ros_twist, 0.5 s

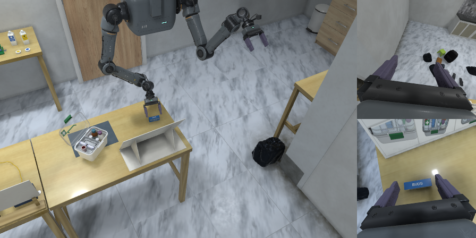R 273 -96 859, 64 -5 -77, -10 -100 -1, 94. L 573 443 1502, 86 8 -50, 9 -100 0, 94. Base. Camera 1688 -587 2465, -60 30 -74, 41 91 3

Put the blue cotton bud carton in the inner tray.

right_twist: {linear: {x: 0.004, y: 0.001, z: -0.011}, angular: {x: 0.00, y: 0.00, z: 0.00}}
right_gripper: {position: 0.094}
left_twist: {linear: {x: 0.000, y: 0.000, z: 0.000}, angular: {x: 0.00, y: 0.00, z: 0.00}}
left_gripper: {position: 0.094}
cmd_vel: {linear: {x: 0.000, y: 0.000}, angular: {z: 0.000}}
